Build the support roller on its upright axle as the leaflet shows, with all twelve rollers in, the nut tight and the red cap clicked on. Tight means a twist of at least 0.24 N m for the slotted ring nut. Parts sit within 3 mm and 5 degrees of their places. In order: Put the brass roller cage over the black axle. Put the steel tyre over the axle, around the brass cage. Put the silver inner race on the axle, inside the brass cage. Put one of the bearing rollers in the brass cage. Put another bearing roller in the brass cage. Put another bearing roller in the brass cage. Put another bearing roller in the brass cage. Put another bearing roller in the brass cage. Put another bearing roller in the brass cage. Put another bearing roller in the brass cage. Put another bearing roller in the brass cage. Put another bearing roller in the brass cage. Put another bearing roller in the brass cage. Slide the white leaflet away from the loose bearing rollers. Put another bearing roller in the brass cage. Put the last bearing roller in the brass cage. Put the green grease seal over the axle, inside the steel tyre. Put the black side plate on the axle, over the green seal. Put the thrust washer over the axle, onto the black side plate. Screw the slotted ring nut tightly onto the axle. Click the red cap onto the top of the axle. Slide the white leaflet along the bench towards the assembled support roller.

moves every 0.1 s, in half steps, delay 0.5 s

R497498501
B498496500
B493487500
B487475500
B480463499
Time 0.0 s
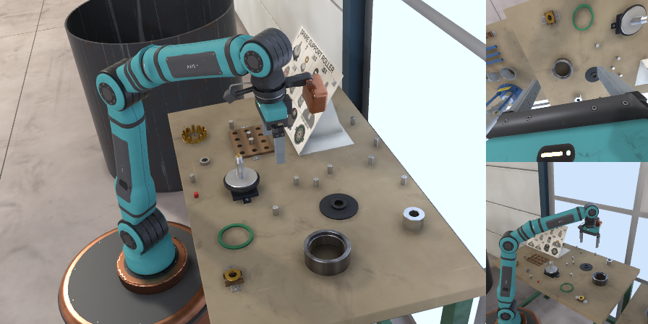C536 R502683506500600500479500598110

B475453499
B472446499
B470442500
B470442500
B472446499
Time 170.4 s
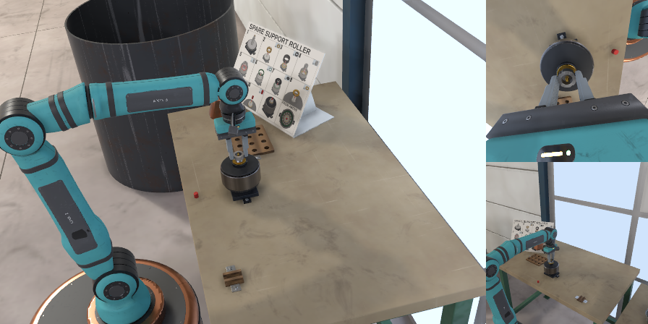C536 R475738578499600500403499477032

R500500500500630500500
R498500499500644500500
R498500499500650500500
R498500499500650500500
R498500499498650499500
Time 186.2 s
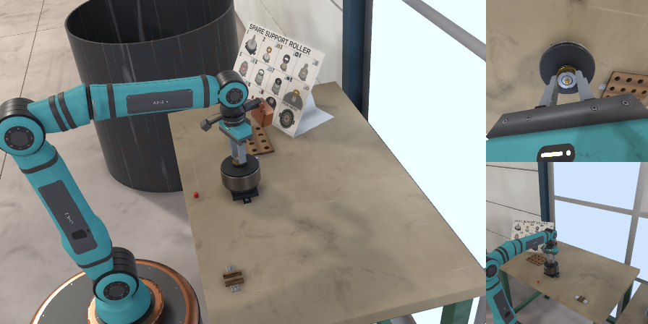C536 R475740578499600500454500589033

R500498500498652499500
R500498500498652499500
R500498500500652500500
R500498500500654500500
R500498500500654500500
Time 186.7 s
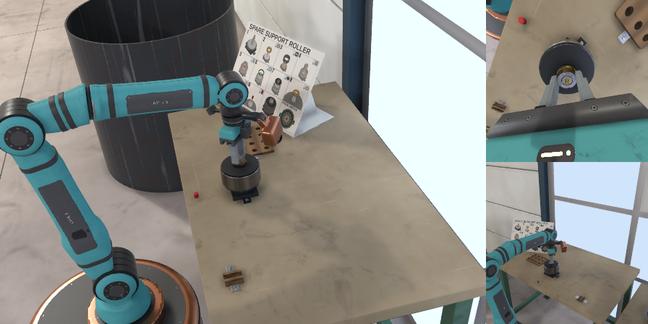C536 R475740578500600500552500585033

R498498499500654500500
R498498499500652500500
R498498499500644500500
R498498499500606500500
R498498499500562500500
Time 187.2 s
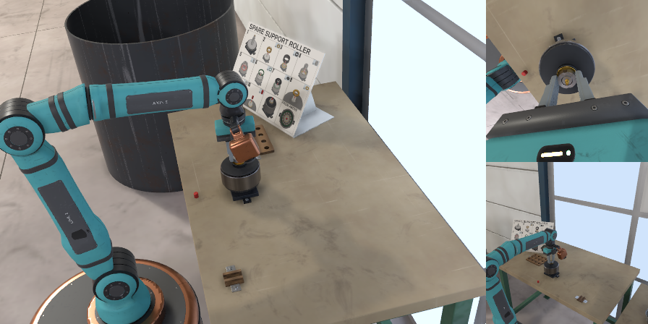C536 R475740578500600500600500499033

hold
hold
hold
hold
R497498501500454500510
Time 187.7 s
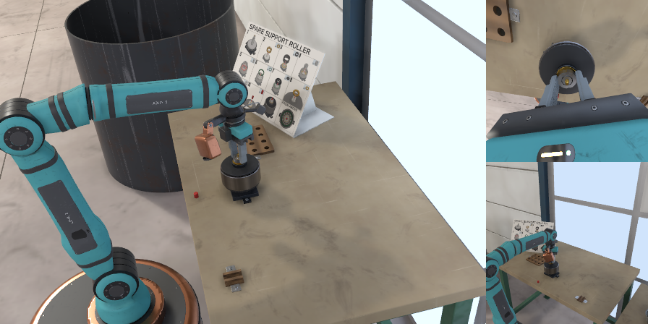C536 R475740578500600500555500417033

R497498501500408500508
R497498501500370500500
R498498499500354500500
R498498499500350500500
R498498499500348500500
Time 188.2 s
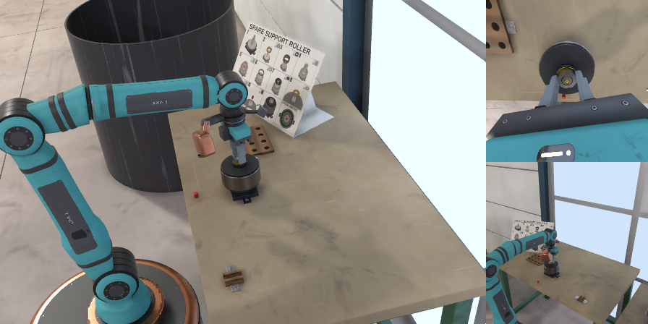C536 R475740578500600500545500411033

R498498499498348499500
R498498499499348497500
R498498499501348498500
R498498499501348498500
R498498499500348500500
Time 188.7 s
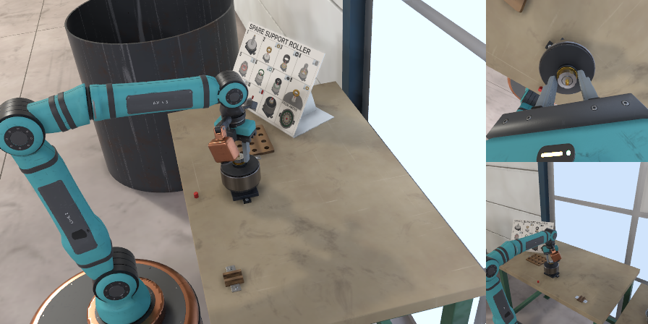C536 R475740579500600501594500467041

R498498499500348500500
R498498499500348500500
R498498499500348500500
R498498499501348498500
R498498499500348500500
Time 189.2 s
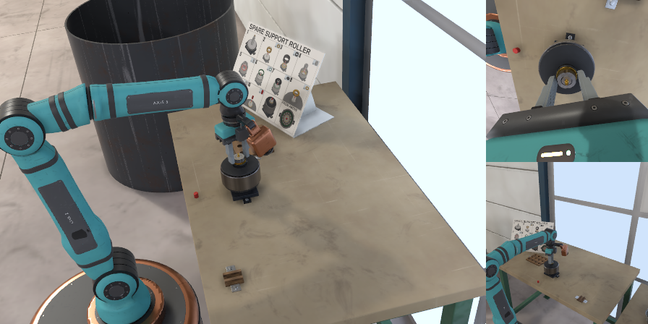C536 R475740579500600500577500564041

R498498499502348501500
R498498499502348501500
R498498499502348501500
R498498499500348500500
R498498499500348500500
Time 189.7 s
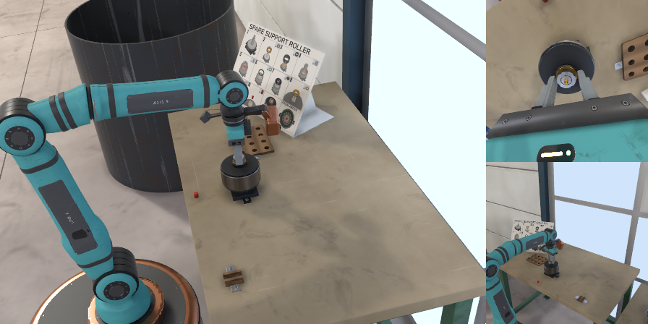C536 R475741579500600500485500599041

R498498499500348500500
R498498499500348500500
R498498499500348500500
R498498499500348500500
R498498499500348500500
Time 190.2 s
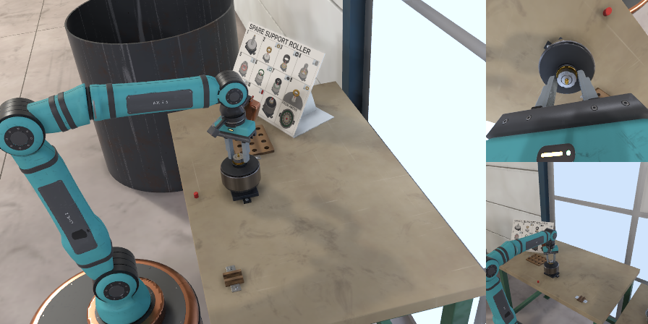C536 R475741579500600500408500538041

R498498499500348500500
R498498499500356500500
R498498499500394500500
hold
R498498499498476499500
